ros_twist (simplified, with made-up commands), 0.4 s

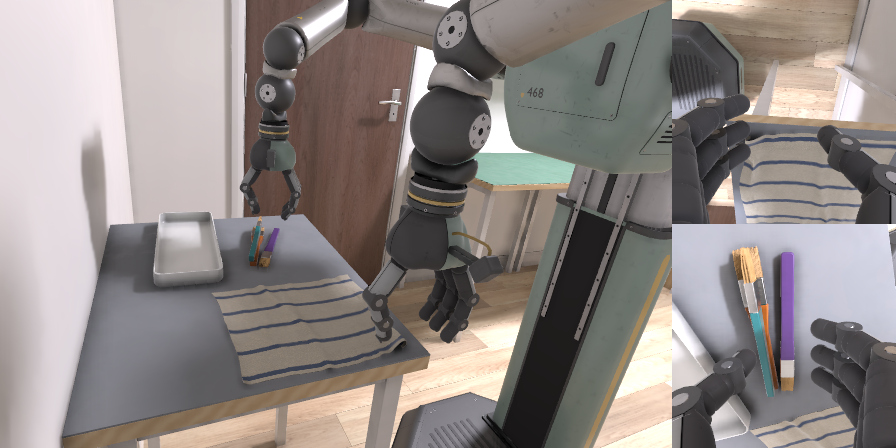R 549 -286 88, 0 0 -100, -95 32 0, 44, tips 0 -32 145, 23 30 147, 0 30 147, -23 30 147. L 491 177 102, 0 0 -100, 100 1 0, 55, tips 0 37 145, 23 -35 146, 0 -36 146, -23 -36 146. Base. Camera 754 513 380, -38 -85 -36, -92 38 9

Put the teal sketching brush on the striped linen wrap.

right_twist: {linear: {x: 0.086, y: -0.010, z: -0.081}, angular: {x: 0.00, y: 0.01, z: -0.08}}
right_gripper: {position: 0.062}
right_thumb: {thumb_x: 0.000, thumb_y: -0.021, thumb_z: 0.000}
right_index: {index_x: 0.000, index_y: 0.024, index_z: 0.000}
right_middle: {middle_x: 0.000, middle_y: 0.024, middle_z: 0.000}
right_ring: {ring_x: 0.000, ring_y: 0.024, ring_z: 0.000}
left_twist: {linear: {x: 0.000, y: 0.000, z: 0.000}, angular: {x: 0.00, y: 0.00, z: 0.00}}
left_gripper: {position: 0.056}
left_thumb: {thumb_x: 0.000, thumb_y: 0.000, thumb_z: 0.000}
left_index: {index_x: 0.000, index_y: 0.000, index_z: 0.000}
left_middle: {middle_x: 0.000, middle_y: 0.000, middle_z: 0.000}
left_ring: {ring_x: 0.000, ring_y: 0.000, ring_z: 0.000}
cmd_vel: {linear: {x: 0.000, y: 0.000}, angular: {z: 0.000}}
